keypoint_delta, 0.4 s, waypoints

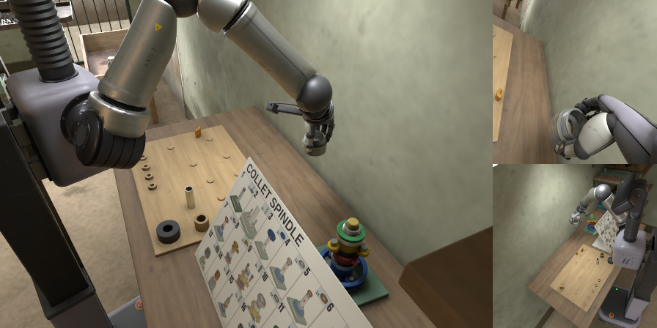R 157 485 689, 0 100 0, 47 0 88, 50, tips 11 9 105, 18 72 106, 4 71 106, -11 66 103. Base. Camera 730, -1 62 78, 100 1 0

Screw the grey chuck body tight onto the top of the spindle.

R523496409495500523509499475t502517498i500489499m501493499r501499500 B500500500
